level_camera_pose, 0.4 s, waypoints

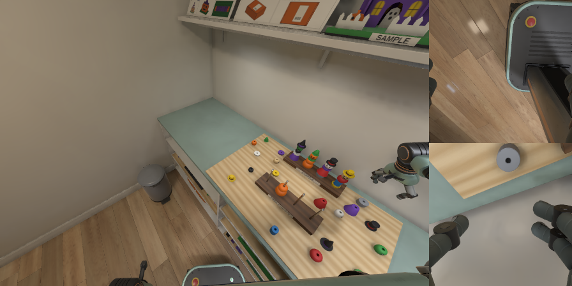R 741 567 292, 36 93 -3, -22 12 97, 63, tips 0 -41 145, 12 40 147, -12 39 146. L -255 807 -21, 0 100 0, 100 0 4, 126, tips 0 75 145, 12 -74 147, -12 -74 147. Base. Camera 1544, 0 71 70, 100 0 0
R685642323536593497478512597063t500500500i500500500m500500500 L436702245500600500600500504126t500500500i500500500m500500500 B500500500

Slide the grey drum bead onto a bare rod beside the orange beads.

R686670323542591504490500600064
